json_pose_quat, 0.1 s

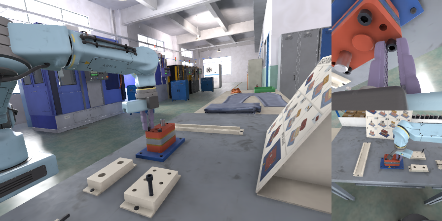R 285 -482 96, 0 0 -100, -89 45 0, 11. Camera -171 -785 237, 87 46 -18, 45 -89 -8
{"arm": {"position": [0.285, -0.482, 0.096], "rotation": [0.001, 0.524, -0.852, 0.002], "gripper": 0.011}}

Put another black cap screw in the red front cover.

{"arm": {"position": [0.281, -0.483, 0.094], "rotation": [0.001, 0.323, -0.946, 0.001], "gripper": 0.000}}
